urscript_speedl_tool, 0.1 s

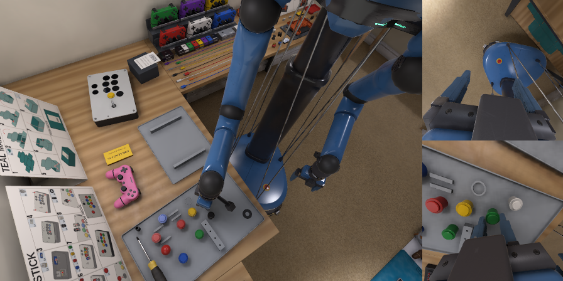R 55 904 221, 0 100 1, 39 0 92, 30. L 506 1000 336, 0 100 0, -89 0 45, 94. Base. Camera 1734, 7 88 47, 100 -8 0

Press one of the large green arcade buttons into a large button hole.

speedl(in_tool([0.001, -0.001, 0.011, 0.00, 0.00, 0.00]), a=5) # right
rq_move(172) # right
speedl(in_tool([0.000, 0.000, 0.000, 0.00, 0.00, 0.00]), a=5) # left
rq_move(0) # left
set_base([0.000, 0.000, 0.00])
